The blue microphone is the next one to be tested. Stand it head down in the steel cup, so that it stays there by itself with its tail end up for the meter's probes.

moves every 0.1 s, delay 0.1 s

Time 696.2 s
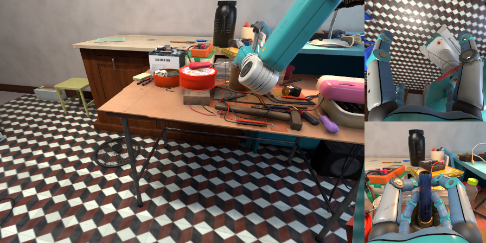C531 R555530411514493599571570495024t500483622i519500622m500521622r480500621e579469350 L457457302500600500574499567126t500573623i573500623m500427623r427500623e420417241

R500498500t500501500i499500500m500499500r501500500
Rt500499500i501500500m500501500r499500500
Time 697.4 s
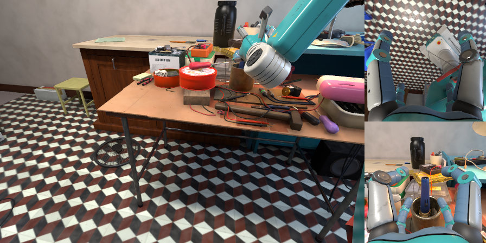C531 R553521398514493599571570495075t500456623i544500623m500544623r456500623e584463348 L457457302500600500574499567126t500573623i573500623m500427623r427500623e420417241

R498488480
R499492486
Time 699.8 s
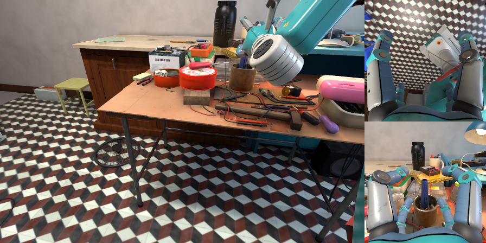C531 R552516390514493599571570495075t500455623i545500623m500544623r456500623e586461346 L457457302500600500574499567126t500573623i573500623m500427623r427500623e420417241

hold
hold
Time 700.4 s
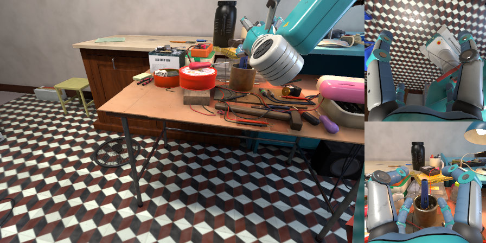C531 R552516390514493599571570495075t500455623i545500623m500544623r456500623e586461346 L457457302500600500574499567126t500573623i573500623m500427623r427500623e420417241

done
